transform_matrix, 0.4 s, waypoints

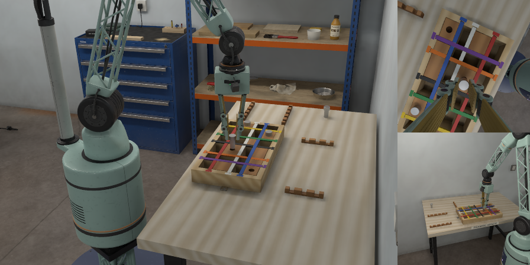R 325 -383 961, 0 0 -100, -65 76 0, 25. Base. Camera -787 -1360 1682, 62 65 -44, 71 -71 -4
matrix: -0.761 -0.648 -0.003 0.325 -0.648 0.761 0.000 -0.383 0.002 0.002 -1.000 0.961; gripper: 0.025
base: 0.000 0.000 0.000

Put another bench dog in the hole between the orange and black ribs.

matrix: -0.761 -0.648 -0.001 0.325 -0.648 0.761 -0.001 -0.383 0.001 0.000 -1.000 0.951; gripper: 0.000
